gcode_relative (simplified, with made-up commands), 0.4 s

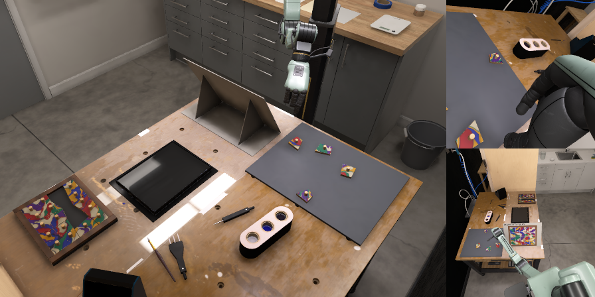R -134 694 196, 1 -1 -100, -8 100 -1, 17, tips 19 31 149, 20 81 150, 8 52 89, -13 49 80. Base. Camera -249 1819 1027, 25 -68 -69, -94 -34 0

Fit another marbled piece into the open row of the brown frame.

G91 G1 X-90.6 Y2.8 Z-72.6 A-0.4 B0.2 C4.4 S17.0
